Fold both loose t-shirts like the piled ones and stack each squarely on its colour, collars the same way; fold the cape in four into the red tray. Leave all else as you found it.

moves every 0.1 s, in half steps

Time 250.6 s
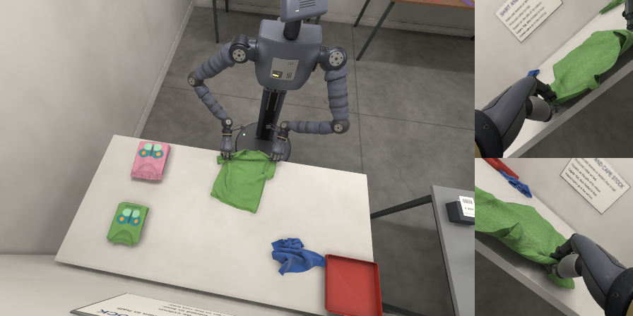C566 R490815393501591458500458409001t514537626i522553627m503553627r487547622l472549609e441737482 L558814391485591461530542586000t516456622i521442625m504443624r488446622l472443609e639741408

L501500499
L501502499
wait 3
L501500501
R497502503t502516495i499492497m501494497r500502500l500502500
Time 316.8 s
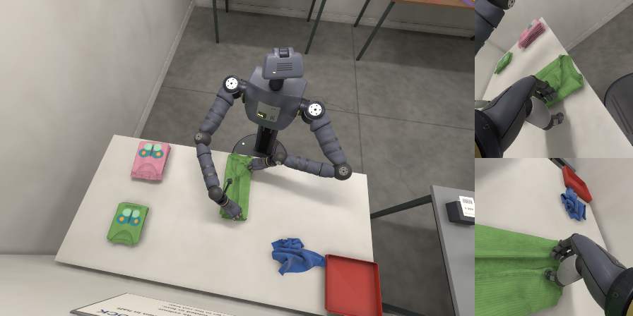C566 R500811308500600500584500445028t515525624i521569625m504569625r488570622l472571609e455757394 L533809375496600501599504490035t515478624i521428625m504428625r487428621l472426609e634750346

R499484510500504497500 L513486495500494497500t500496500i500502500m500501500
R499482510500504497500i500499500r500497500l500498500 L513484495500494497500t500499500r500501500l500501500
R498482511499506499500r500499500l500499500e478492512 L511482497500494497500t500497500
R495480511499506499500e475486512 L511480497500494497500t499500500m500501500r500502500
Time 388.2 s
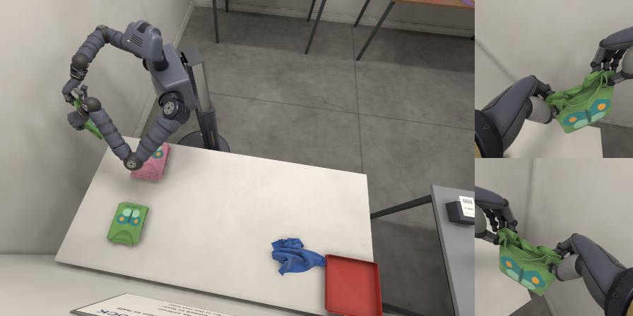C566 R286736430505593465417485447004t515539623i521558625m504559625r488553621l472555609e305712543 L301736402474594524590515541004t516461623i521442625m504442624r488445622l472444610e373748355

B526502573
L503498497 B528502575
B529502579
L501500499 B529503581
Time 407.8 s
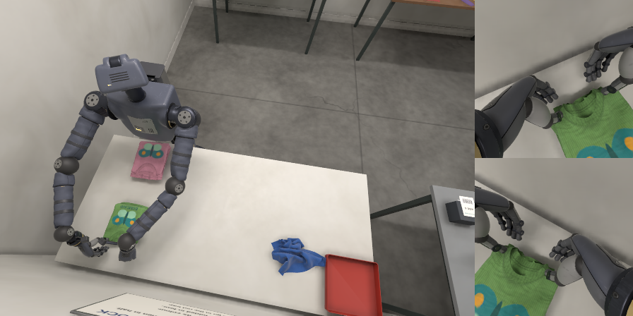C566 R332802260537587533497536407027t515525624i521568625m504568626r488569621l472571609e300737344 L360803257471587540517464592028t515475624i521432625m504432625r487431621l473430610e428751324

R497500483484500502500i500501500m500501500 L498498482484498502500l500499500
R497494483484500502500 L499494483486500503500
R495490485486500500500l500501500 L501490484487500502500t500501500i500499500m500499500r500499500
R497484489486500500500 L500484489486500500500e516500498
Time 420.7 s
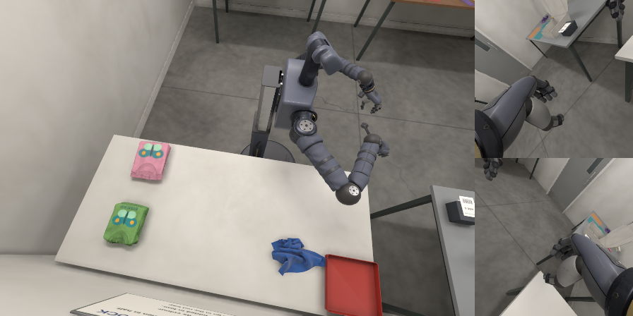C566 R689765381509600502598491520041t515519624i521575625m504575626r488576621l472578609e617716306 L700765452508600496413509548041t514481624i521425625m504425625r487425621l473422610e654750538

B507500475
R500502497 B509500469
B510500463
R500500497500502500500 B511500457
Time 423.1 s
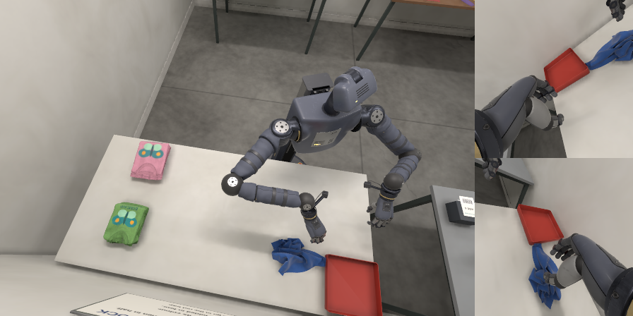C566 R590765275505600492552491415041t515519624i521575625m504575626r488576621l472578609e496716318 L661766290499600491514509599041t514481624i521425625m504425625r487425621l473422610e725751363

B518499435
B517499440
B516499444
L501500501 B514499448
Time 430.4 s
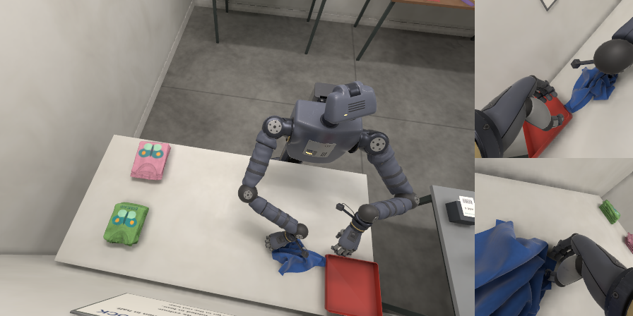C566 R556817262499600500406499465029t515525624i521570626m504569625r488570621l472572609e516750316 L618765263496600492547509588041t514481624i521425625m504425625r487425621l473422610e703751310

R500504503499500507500
R499504501i500499499
hold
R497506500500500500500t499499501i500499500
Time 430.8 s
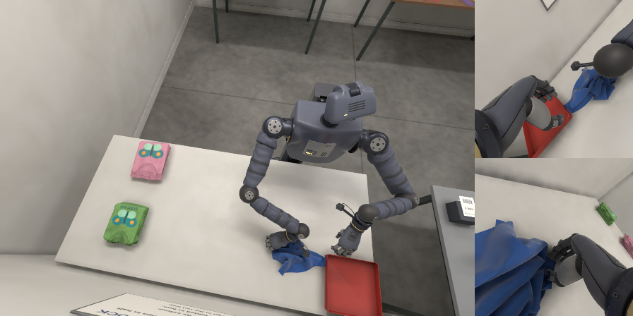C566 R556817263497600499406497465028t515525624i521569625m504569625r488570621l472572609e517750316 L618765263496600492547509588041t514481624i521425625m504425625r487425621l473422610e703751310

hold
Ri500501500r500498500l500497500
R499506501501500499500t500501500i500499500r500499500l500499500
R499506501503500497500
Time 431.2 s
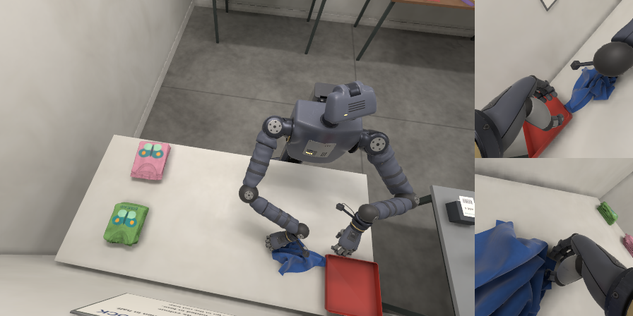C566 R556817262498600499406498465028t515525625i521569625m504569625r488569621l472570609e516750316 L618765263496600492547509588041t514481624i521425625m504425625r487425621l473422610e703751310

R499506501503500497500i500499500
R499506501501500496500t500501500r500498500l500498500
R499504501501500496500t499500500m500499500r500500501l500499500
R499504501503500497500t500502500i500498500m500497500r500498500l500498500
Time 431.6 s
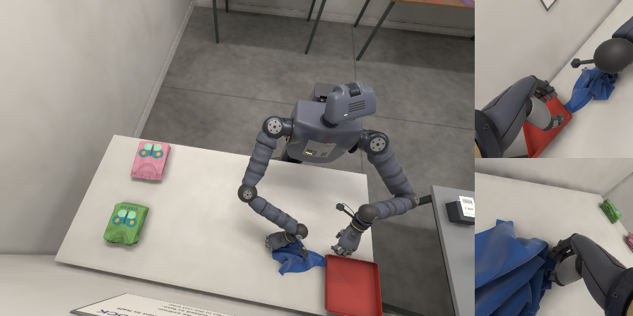C566 R556817263502600500406502465027t515526624i521568625m504568625r488568622l472570609e515750316 L618765263496600492547509588041t514481624i521425625m504425625r487425621l473422610e703751310

Rt500504499m500499500r500495500l500496500
R501504501501500499500t500503500i500497500m500498500r500497500l500498500
R503504503t500504499r500495500l500495500
R504504504t501508499i500495499m500498500
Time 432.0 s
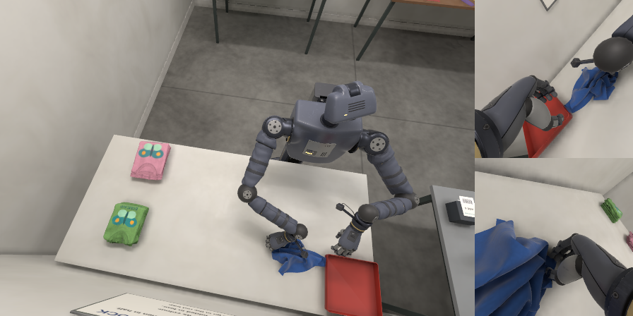C566 R556817263503600501406503465021t515529624i521566625m504566625r488563622l472565610e515750316 L618765263496600492547509588041t514481624i521425625m504425625r487425621l473422610e703751310

Rt501513496i500493498m500497499
R506504503t501512497i500493498m500497499r500498500l501498500
Rt500509497i500495499m500496499r500498500l500498500
R503500503t500504499
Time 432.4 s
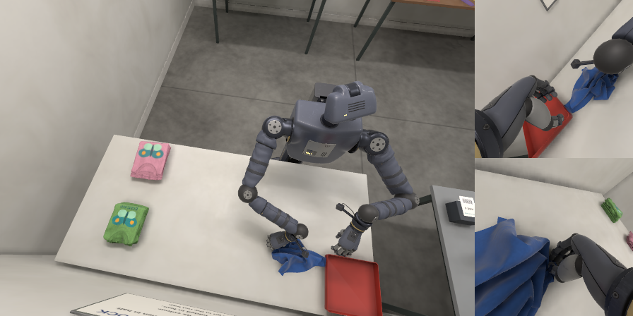C566 R557818263503600501406503465003t516542621i521558624m504562624r488560622l472562609e516750316 L618765263496600492547509588041t514481624i521425625m504425625r487425621l473422610e703751310

R503500503i500498500r500498500l500498500e503494497
Rt500502500i500498500m500498500l500498500
R503500500i500497500r500498500
R503500500t500502500m500498500l500498500
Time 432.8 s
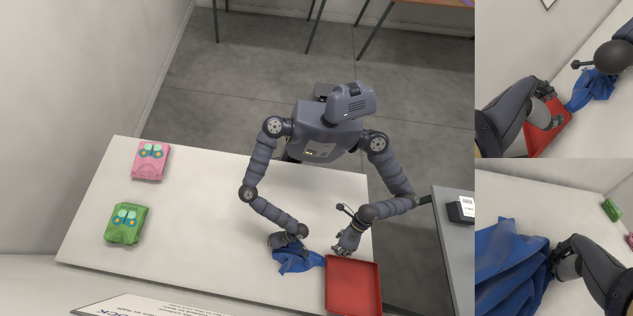C566 R558818263503600501406503465001t516543621i521557624m504560624r488558622l472560609e516750316 L618765263496600492547509588041t514481624i521425625m504425625r487425621l473422610e703750310

R504500501t500503499i499497499m500498500r500498500l500498500
Rt500504499i499496499m500498500r500498500l500498500
Rm500498500r500498500
R501500501
Rt501504499r500498500l500499500
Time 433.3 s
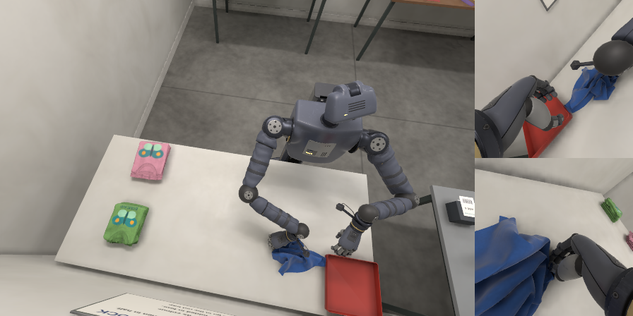C566 R558818264503600501406503465000t516544621i520557624m504558624r488556622l472558609e516750316 L618765263496600492547509588041t514481624i521425625m504425625r487425621l473422610e703750310

Rt501505499i500495499m500499500l500498500
hold
Rm500498500
Rt500506498i500494498r500499500l501499500
R500500500m500498500r500498500l501499500
R500500500499500501500i500493498l500498500
R500498500t500506498
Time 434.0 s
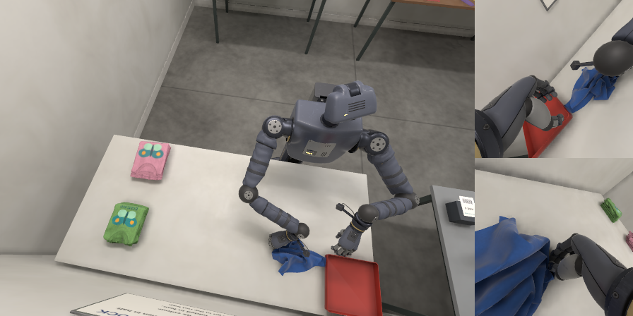C566 R558818264502600501406502465000t516544622i521557625m504555624r488553622l472555610e516750316 L618765263496600492547509588041t514481624i521425625m504425625r487425621l473422610e703750310

R499494501m500499500
R494488503500496503500t501507498r500499500
R490480505500492503500i499493498
R487476505499492501500m500498499l500499500
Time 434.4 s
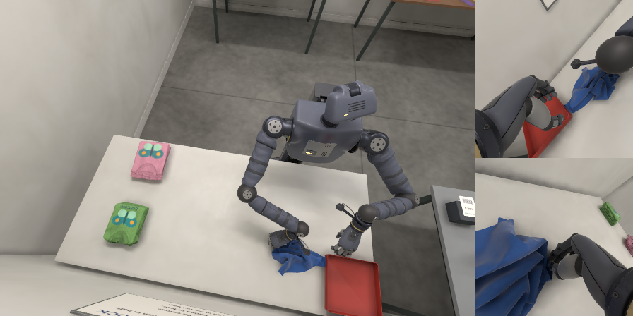C566 R557814264501600500408501461000t516544622i521557625m504555624r488552622l472554609e515749316 L618765263496600492547509588041t514481624i521425625m504425625r487425621l473422610e703750310

R487474505499492501500t501507497i499492497r500499500
R487476505500490503500t501508497
R489476506500488503500i500492497
R490474507499488501500
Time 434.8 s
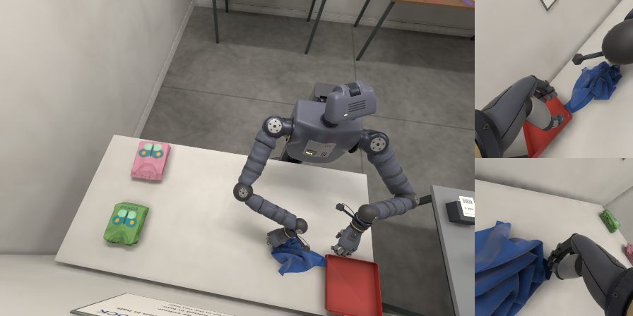C566 R554809265499600500411499454000t516544622i521556625m504555624r488551622l472553609e510746317 L618765263496600492547509588041t514481624i521425625m504425625r487425621l473422610e703750310

R492474506499490501500
R490474505500490503500
R492474506499488504500e482476499
R492474506497488503500
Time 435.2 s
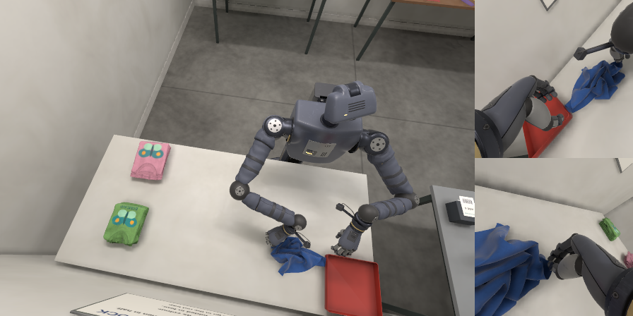C566 R552803267497600498415496447000t516544622i521556625m504554624r488551622l472553609e506742317 L618766263496600492547509588041t514481624i521425625m504425625r487425621l473422610e703750310

R492476506499490501500
R489476506499490501500
R492476506500490503500
R496484504
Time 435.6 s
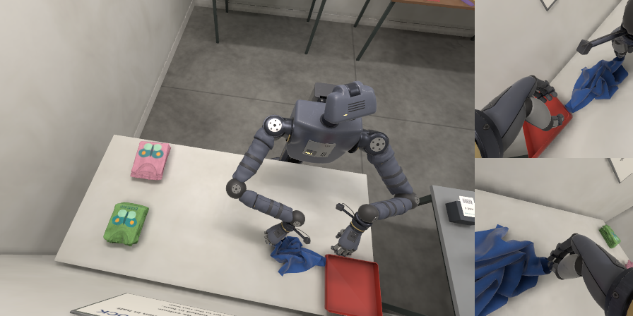C566 R551798268496600497419495441000t516544622i521556625m504554624r488551622l472553609e502738318 L618765263496600492547509588041t514481624i521425625m504425625r487425621l473422610e703751310

R499494501500498500500
hold
hold
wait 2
R493480504497490503500
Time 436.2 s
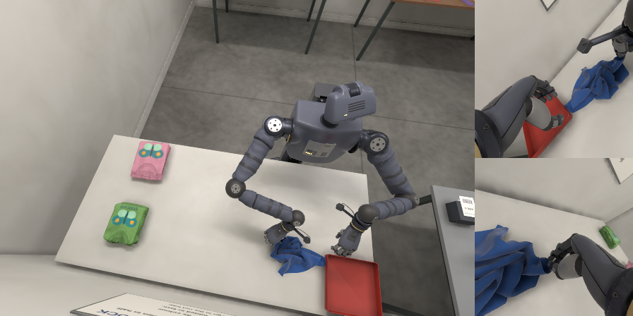C566 R550798268496600497420495441000t516544622i521556625m504554624r488551622l472553609e501738319 L618765263496600492547509588041t514481624i521425625m504425625r487425621l473422610e703751310

R485458510493480504500
R481448512492478506500
R482450513492478506500
R483452512493478507500e465460517
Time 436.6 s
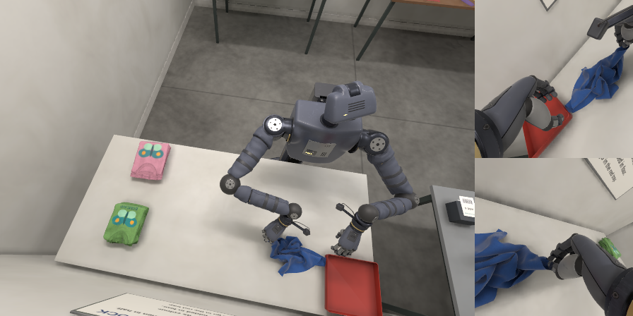C566 R547788270493599491430488430000t516544622i521556625m504555624r488551622l472553609e494732322 L618765263496600492547509588041t514481624i521425625m504425625r487425621l473422610e703751310

R485450510495478506500
R485450510495478506500
R485450510492478506500
R485450510492478506500
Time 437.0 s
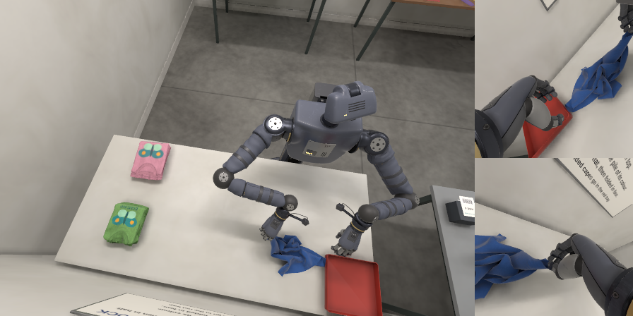C566 R543778272490598484443481420000t516545622i521556625m504555624r488551622l472553609e487725327 L618766263496600492547509588041t514481624i521425625m504425625r487425621l473422610e703751310

R488450510493478504500
R489450509493478504500
R489450509492478506500e474468530
R489450509492482506500
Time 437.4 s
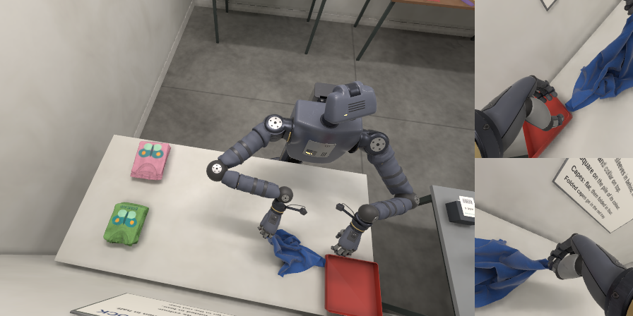C566 R541767274489597477458474413000t516545622i521556625m504555624r488551622l472553609e480718333 L618765263496600492547509588041t514481624i521425625m504425625r487425621l473422610e703750310

R492450509490488505500
R492450509489490503500
R493450507487490502500
R492450509486490503500
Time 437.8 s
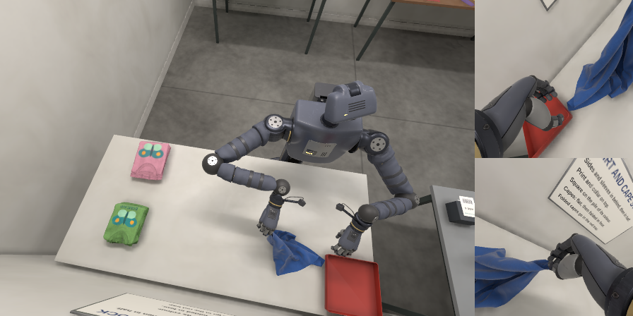C566 R539756275489594468467466412000t516545622i521556625m504554624r488551622l472553609e476714339 L618766263496600492547509588041t514481624i521425625m504425625r487425621l473422610e703750310

R492450509486490503500e484476529
R492450509489490503500
R493450507489490503500
R493450507487490502500
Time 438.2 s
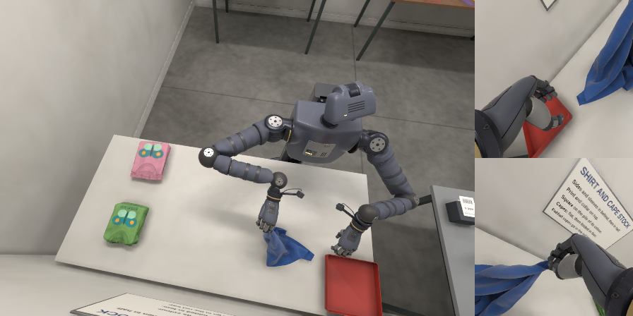C566 R537745276489590458474457413000t516545622i521556625m504554624r488551622l472553609e472710346 L618765263496600492547509588041t514481624i521425625m504425625r487425621l473422610e703751310

R493450507486490503500
R493448507487490505500
R495450506489490503500
R496450504487490502500
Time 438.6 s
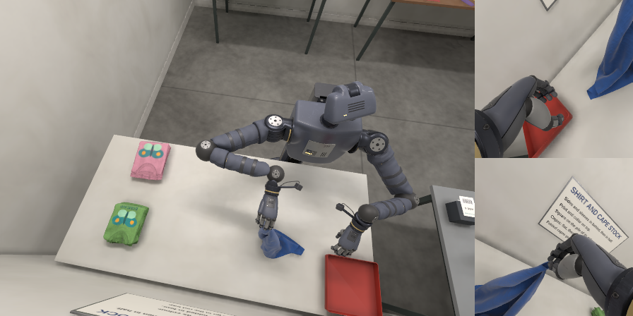C566 R536734277491586449482449416000t516545622i521556625m504554624r488551622l472553609e469708352 L618765263496600492547509588041t514481624i521425625m504425625r487425621l473422610e703751310

R494450503487490502500
R496452502489490503500e490488529
R497470500e495486517
R500488500497498500500
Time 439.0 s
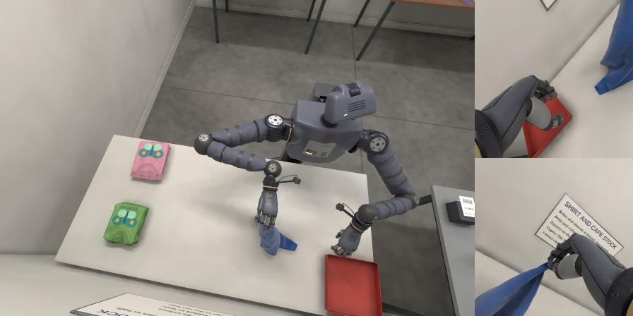C566 R535724278493582443488442419000t516545622i521556625m504554624r488551622l472553609e467705358 L618765263496600492547509588041t514481624i521425625m504425625r487425621l473422610e703750310

hold
hold
hold
hold
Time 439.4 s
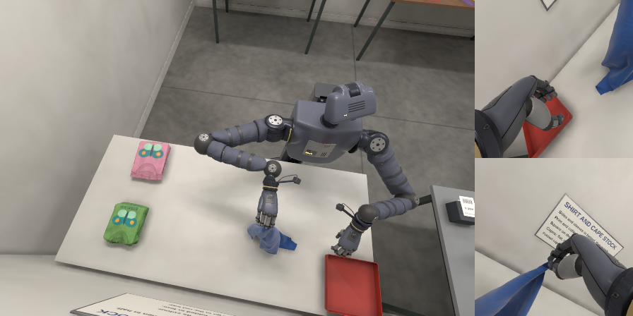C566 R535724277493581442488442419000t516545622i521556625m504554624r488551622l472553609e467705358 L618766263496600492547509588041t514481624i521425625m504425625r487425621l473422610e703751310

hold
hold
hold
R499500501
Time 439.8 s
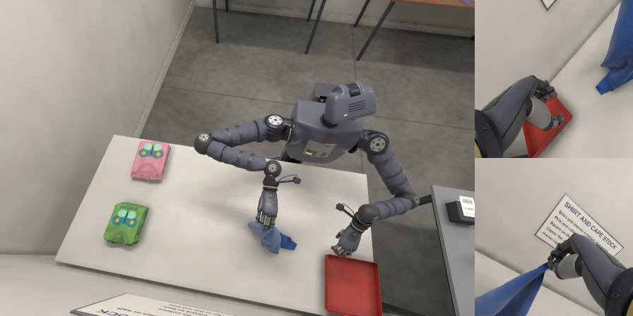C566 R535724277493581442488442419000t516545622i521556625m504554624r488551622l472553609e467705358 L618765263496600492547509588041t514481624i521425625m504425625r487425621l473422610e703751310

hold
hold
R500500500
hold
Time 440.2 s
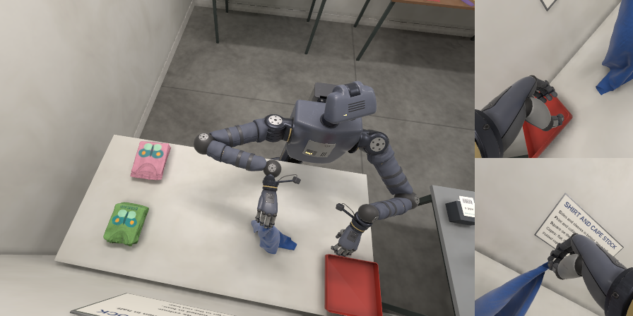C566 R535724278493581442488442419000t516545622i521556625m504554624r488551622l472553609e467705358 L618765263496600492547509588041t514481624i521425625m504425625r487425621l473422610e703751310

hold
hold
hold
hold
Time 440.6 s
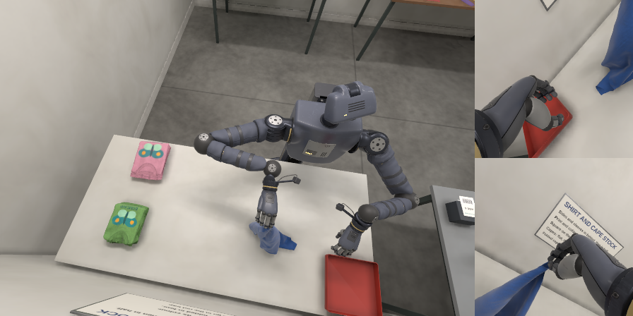C566 R535724278493581442488442419000t516545622i521556625m504554624r488551622l472553609e467706358 L618765263496600492547509588041t514481624i521425625m504425625r487425621l473422610e703751310

hold
hold
hold
hold
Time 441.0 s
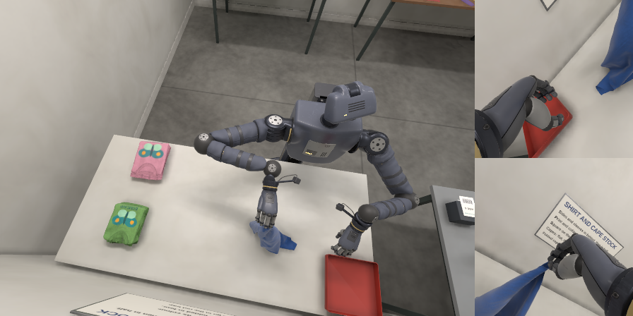C566 R535724278493581442488442419000t516545622i521556625m504554624r488551622l472553609e467705358 L618765263496600492547509588041t514481624i521425625m504425625r487425621l473422610e703751310

hold
hold
hold
hold
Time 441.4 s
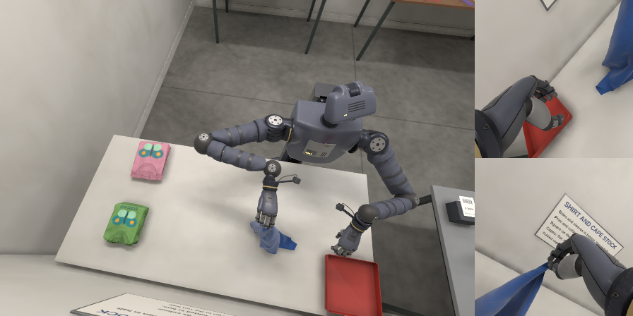C566 R535724278493581442488442419000t516545622i521556625m504554624r488551622l472553609e467705358 L618765263496600492547509588041t514481624i521425625m504425625r487425621l473422610e703751310

hold
hold
hold
hold
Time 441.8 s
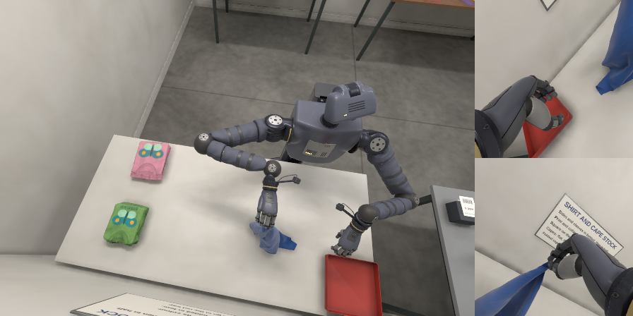C566 R535724278493581442488442419000t516545622i521556625m504554624r488551622l472553609e467705358 L618765263496600492547509588041t514481624i521425625m504425625r487425621l473422610e703751310

hold
hold
hold
hold
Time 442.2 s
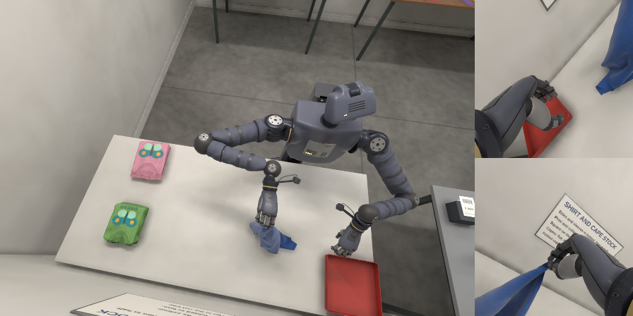C566 R535724278493581442488442419000t516545622i521556625m504554624r488551622l472553609e467705358 L618765263496600492547509588041t514481624i521425625m504425625r487425621l473422610e703751310

hold
hold
hold
hold
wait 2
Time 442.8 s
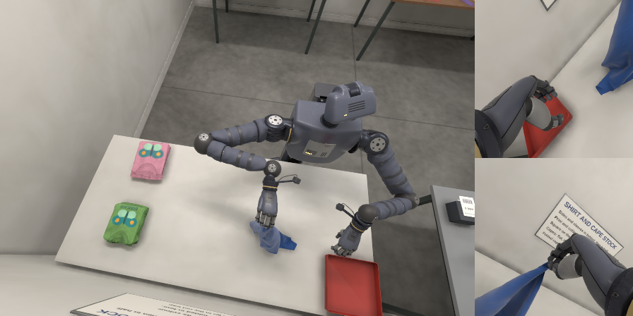C566 R535724278493581442488442419000t516545622i521556625m504554624r488551622l472553609e467705358 L618765263496600492547509588041t514481624i521425625m504425625r487425621l473422610e703751310

hold
hold
hold
hold
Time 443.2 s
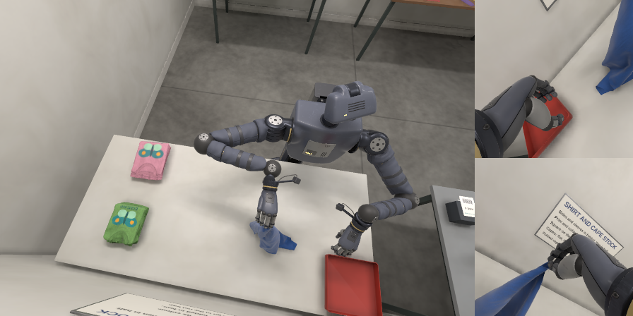C566 R535724278493581442488442419000t516545622i521556625m504554624r488551622l472553609e467705358 L618765263496600492547509588041t514481624i521425625m504425625r487425621l473422610e703751310

hold
L500498500
R500494500e501494499 L500492500e500492500
R500482500e501482499 L500482500e500482500
R500470500e500470500 L500472500e501470501
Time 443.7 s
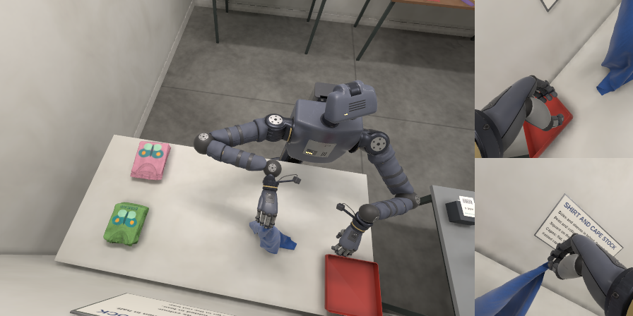C566 R535722277493581442488442419000t516545622i521556625m504554624r488551622l472553609e467704358 L618764263496600492547509588041t514481624i521425625m504425625r487425621l473422610e703749310

R501460501e500462500 L501462501e500462500
R501452501e501458499 L501452501e500458497
R500452500e501458499 L500452500e498458496
R500458500e500460500 L500458500e499460499
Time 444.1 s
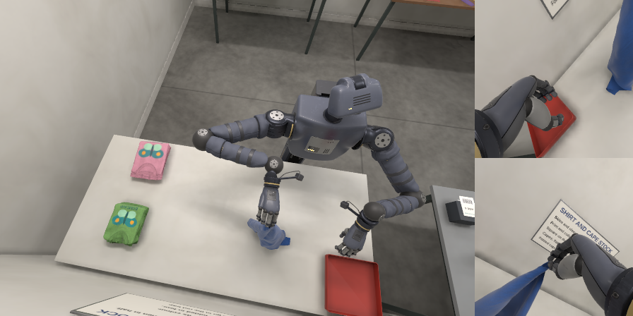C566 R535713278493581442488442419000t516545622i521556625m504554624r488551622l472553609e467695358 L618754263496600492547509588041t514481624i521425625m504425625r487425621l473422610e703740309

R500460500e500460500 L500462500e500462500
R500462500e500462500 L500462500e500462500
R500460500e500462500 L500460500e500462500
R500462500e500462500 L499462501e499462501
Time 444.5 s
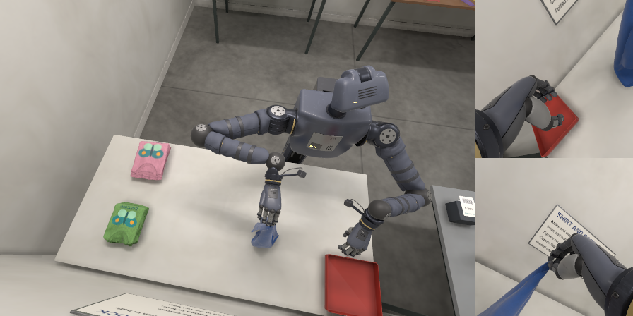C566 R535704277493581442488442419000t516545622i521556625m504554624r488551622l472553609e467687358 L618745263496600492547509588041t514481624i521425625m504425625r487425621l473422610e703732309

R500460500e500460500 L499460501e501460501
R500458503e500458500 L500458500e500458500
R500456503e500458500 L503458500e500458500
R500458500e500458500 L501458501e500458500
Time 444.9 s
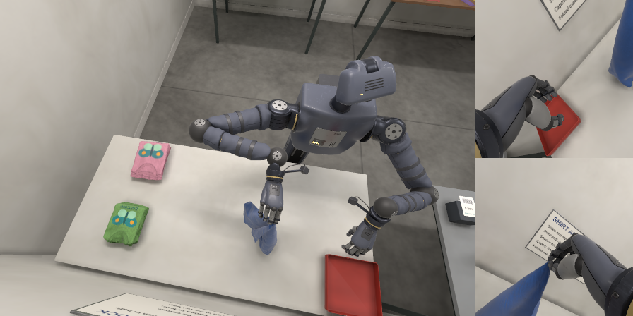C566 R535695278493581442488442419000t516545622i521556625m504554624r488551622l472553609e467678358 L618736263496600492547509588041t514481624i521425625m504425625r487425621l473422610e703723309

R500458500e500458500 L500458500e500458500
R500458500e500458500 L500458500e500458500
R500460500e500460500 L500462500e501460501
R500460500e500460500 L500460500e500460500
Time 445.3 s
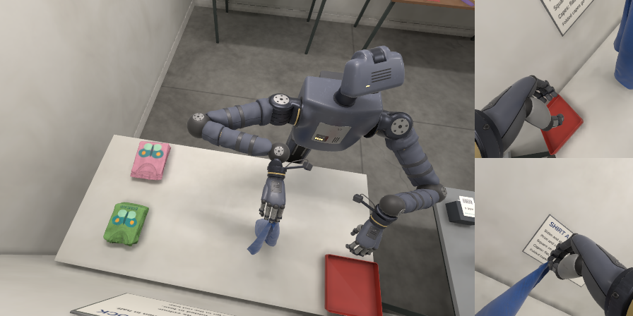C566 R535686278493581442488442419000t516545622i521556625m504554624r488551622l472553609e467669358 L618728263496600492547509588041t514481624i521425625m504425625r487425621l473422610e703714309

R500460500e500460500 L500460500e500460500
R500462500e500460500 L500460500e500460500
R500468500e500462500 L500468500e502462504
R501476501e500468500 L500478500e503468506
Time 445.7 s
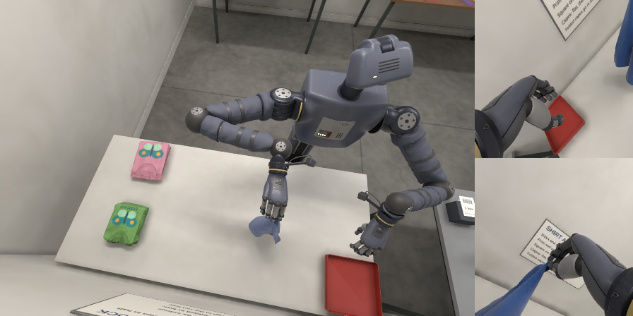C566 R535678277493581442488442420000t516545622i521556625m504554624r488551622l472553609e467660358 L618719263496600492547509588041t514481624i521425625m504425625r487425621l473422610e703705310

R501488501 L500488500
hold
hold
L500498500
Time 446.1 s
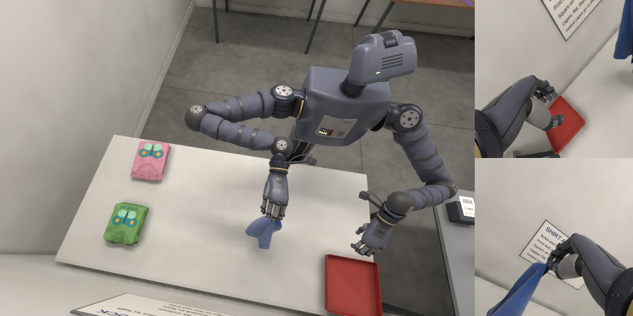C566 R535677278493581442488442419000t516545622i521556625m504554624r488551622l472553609e467658358 L618718263496600492547509588041t514481624i521425625m504425625r487425621l473422610e703703310

hold
hold
hold
R504496498500492500500 L506506500503498506500
